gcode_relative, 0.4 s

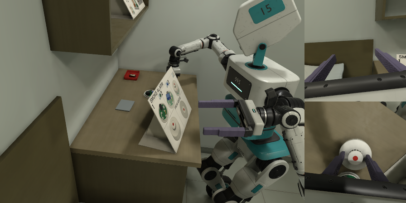R 313 -461 43, 0 0 -100, -1 100 0, 68. L 473 340 370, 96 -27 -7, -27 -96 7, 128. Base. Camera 802 949 814, -21 -84 -51, -97 22 4

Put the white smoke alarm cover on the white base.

T1 G91 G1 X0.3 Y0.0 Z-0.4 A0.1 B-0.2 C0.0 S36.1
